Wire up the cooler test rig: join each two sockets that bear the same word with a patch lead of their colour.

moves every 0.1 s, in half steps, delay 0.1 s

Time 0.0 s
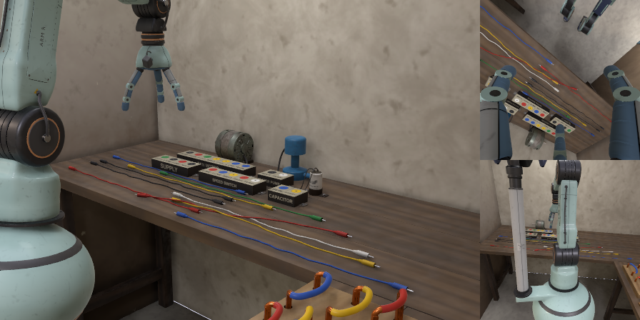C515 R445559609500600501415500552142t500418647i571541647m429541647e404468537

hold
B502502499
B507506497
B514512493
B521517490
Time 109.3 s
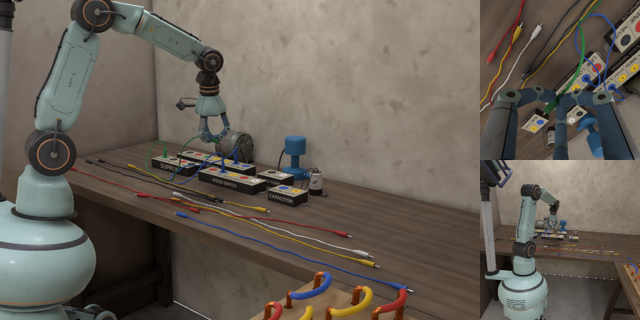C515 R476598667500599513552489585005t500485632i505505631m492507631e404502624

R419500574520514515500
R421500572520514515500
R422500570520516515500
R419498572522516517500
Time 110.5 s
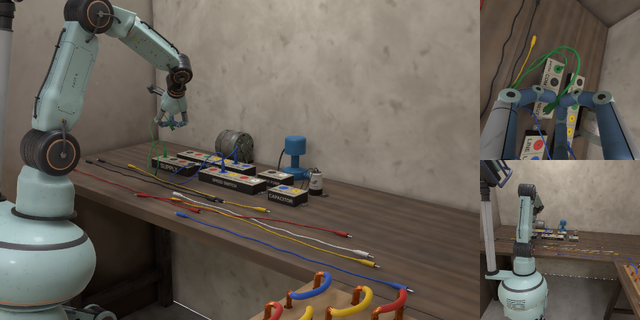C515 R441596720478580556581482557005t500485632i505505631m492507631e401503629

R578506581520510517500
R578512579518510517500
R576522577516510514500
R566546566514508514500
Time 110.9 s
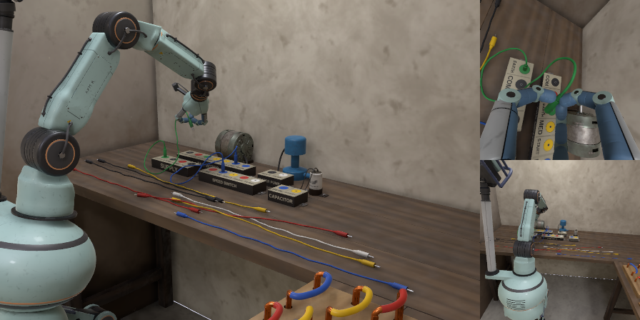C515 R457597738473569567586487549005t500485632i505505631m492507631e415514641

R551572553514508512500
R532584533511506508500
R516584514507504505500
R508570503t500509495i492493494m508493494
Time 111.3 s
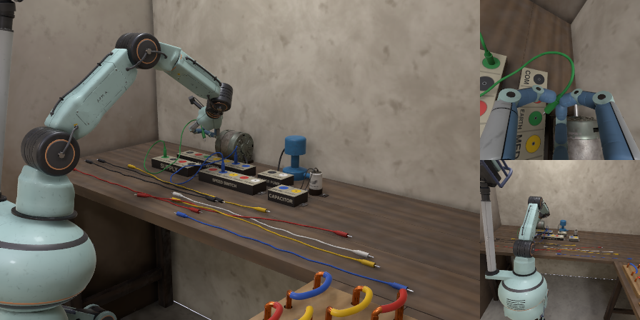C515 R466611749470561574589490544005t500485632i505505631m492507631e428528651

R502550500t500507496i494494495m506494495
R500528498t500508496
hold
hold
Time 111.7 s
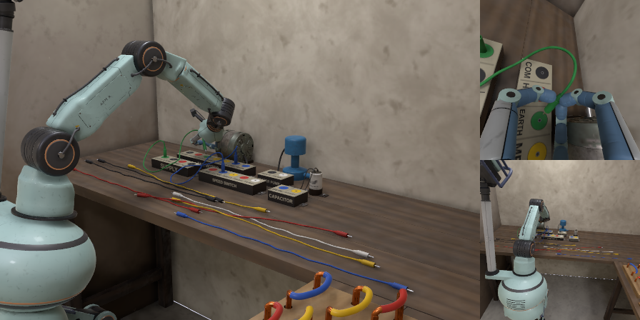C515 R466620749470560575590490543005t500485633i505505631m492507631e431534654

hold
hold
R503508496500500498500
R505514495501498496500
R502514500
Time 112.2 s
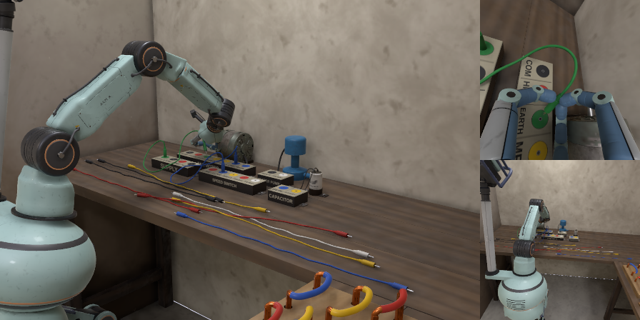C515 R467621748471560575589489544005t500485633i505505631m492507631e431534653

R497510506
R495508509
R495506509
R497504506
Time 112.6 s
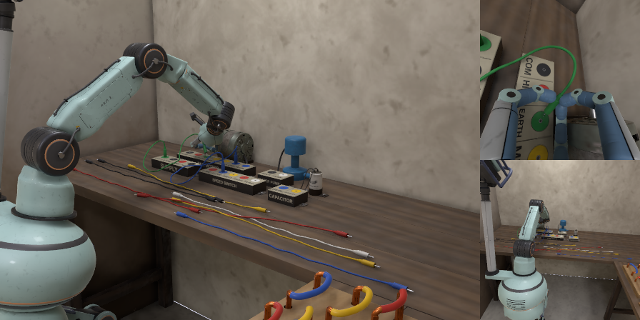C515 R466623749471560574589489544005t500485633i505505631m493507631e432535654

hold
hold
hold
hold
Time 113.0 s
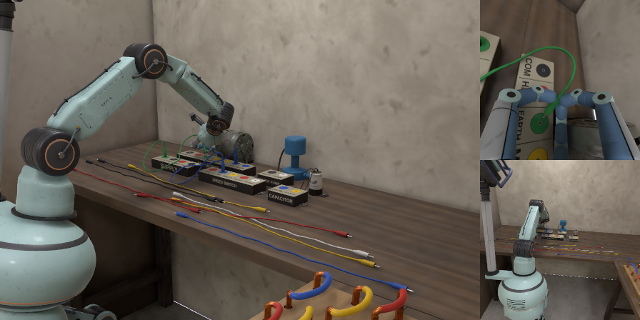C515 R466624750471560574589489544005t500485633i505505631m493507631e432536655

R501502496
R501500494
R501500492i493493494m507494494
R503502492i494494495m506494495
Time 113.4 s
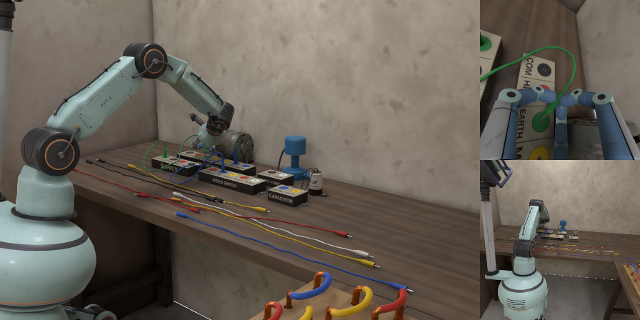C515 R466623749471560574589489544005t500485633i505505631m493507631e432535655

R505502495
R503504494t500509495i493493493m507493493
R503504496t500508496i494494495m506494495
hold
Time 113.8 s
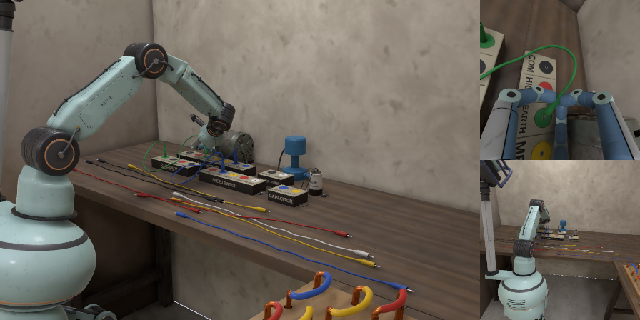C515 R467624747471560574589489544005t500485633i505505631m493507632e432535654

R503500494498500502500t500508495i493493493m507493493
R505498491495498503500t500509494i491492492m509492492
R508498487494498503500t500510494i490491491m510492491
R508498485494498503500
